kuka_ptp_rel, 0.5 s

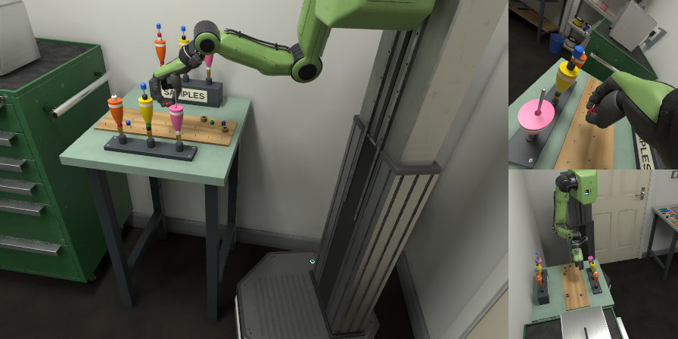R joints -5 14 115 -72 26, 463 -248 114, 6 2 -100, 94 -33 5, 7, tips 15 36 124, 23 57 125, 6 58 125, -10 41 61. Torso joints 852. Base. Camera 360 676 548, -14 -80 -59, -99 13 7

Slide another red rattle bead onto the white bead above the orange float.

PTP_REL {A1 18.66, A2 -4.15, A3 -7.27, A4 -10.60, A5 -6.72}
GRIP(0.0)
